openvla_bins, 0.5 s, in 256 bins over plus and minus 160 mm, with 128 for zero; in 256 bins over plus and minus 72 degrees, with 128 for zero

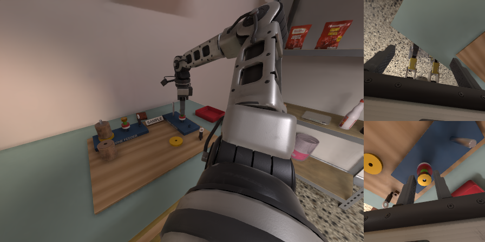R 3 -53 601, 0 87 49, -4 -49 87, 35. L -390 55 25, 0 87 50, 43 -45 78, 110. Base. Head -65 30. Camera 347, 0 -87 -50

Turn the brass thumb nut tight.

128 128 128 128 41 79 80 128 128 128 128 128 128 255 128 128 128 128 128
